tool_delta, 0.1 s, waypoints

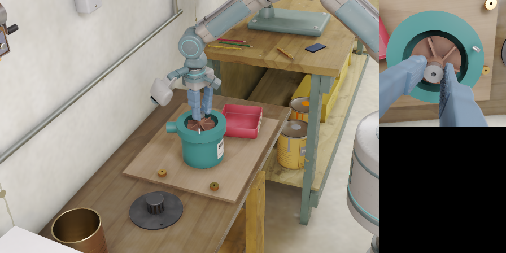R -28 835 1322, 0 100 0, -73 0 -68, 25. Base. Camera 1017, -4 55 83, 100 6 0

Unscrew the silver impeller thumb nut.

R509497500501502413475 B500500500
